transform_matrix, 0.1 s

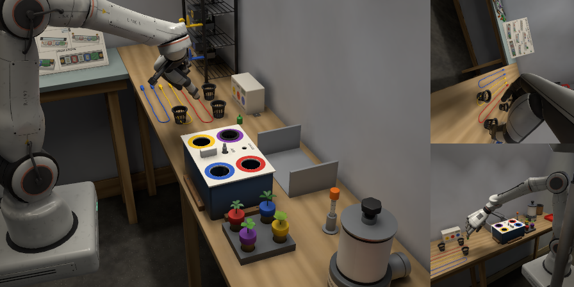R 498 404 153, 49 22 -84, -44 90 -2, 44, tips 22 21 177, 21 112 178, 9 62 105, -14 57 94, -30 55 85. Base. Camera 303 -970 800, 17 83 -52, 97 -22 -3
matrix: -0.755 -0.438 0.488 0.498 -0.377 0.899 0.223 0.404 -0.536 -0.016 -0.844 0.153; gripper: 0.044; thumb: 0.022 0.021 0.177; index: 0.021 0.112 0.178; middle: 0.009 0.062 0.105; ring: -0.014 0.057 0.094; little: -0.030 0.055 0.085
base: 0.000 0.000 0.000

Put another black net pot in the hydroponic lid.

matrix: -0.727 -0.507 0.463 0.486 -0.427 0.862 0.274 0.446 -0.538 0.001 -0.843 0.136; thumb: 0.022 0.022 0.177; index: 0.021 0.111 0.178; ring: -0.015 0.057 0.094
